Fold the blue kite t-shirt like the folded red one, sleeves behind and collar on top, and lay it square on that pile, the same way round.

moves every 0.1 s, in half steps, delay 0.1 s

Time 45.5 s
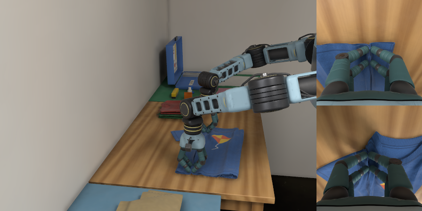C518 R551647614499600500596501474000t518489628i519505627m481507628r481492628e612576658 L528647529499600500403499526000t519509628i519493628m481493628r481509628e573563473

R511504499m500466474 L509502496m500534474
R509504498 L509504498
R509504498 L509504498
L507504498
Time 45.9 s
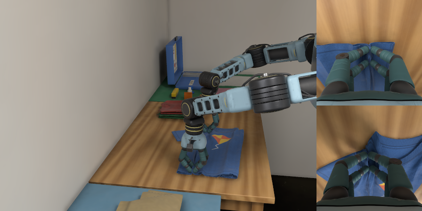C518 R552647613499600500596501474000t518489628i519505627m481507628r481492628e613576658 L530647529499600500403499525000t519509628i519493628m481493628r481509628e574563472

R506506500
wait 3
R504502499 L504502499
R506500500 L505500497
R509494498501498498500 L509496496
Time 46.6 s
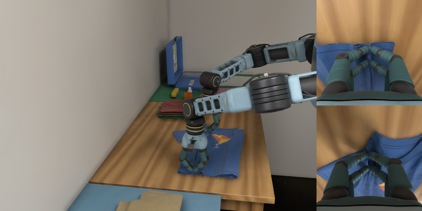C518 R552647613499600500596501474000t518489628i519505627m481507628r481492628e613576659 L530647528499600500403499526000t519509628i519493628m481493628r481509628e574563471

R513488499 L512490495
R515482498 L514484495
R518478496 L516480496
R519474497 L516476494501502498500
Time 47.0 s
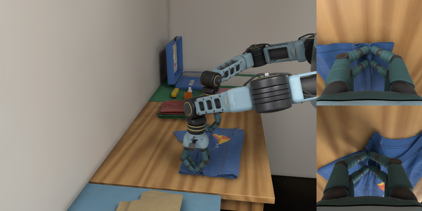C518 R554645613500600500597500474000t518489628i519505627m481507628r481492628e614576660 L532645528499600500403499526000t519509628i519493628m481493628r481509628e574562470

R520472495501500498500 L516476494
R518472496 L516476496
R518474496 L516476496
R518476496 L514478495
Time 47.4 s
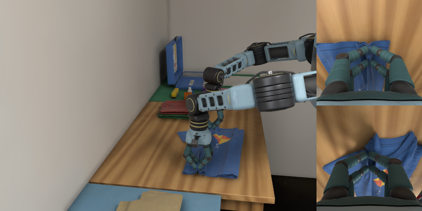C518 R557641612500600500597500474000t518489628i519505627m481507628r481492628e615574661 L534641527500600500404500526000t519509628i519493628m481493628r481509628e575560467

R516478496 L514480495
R511482497 L509486496
R509488498 L509490498
hold
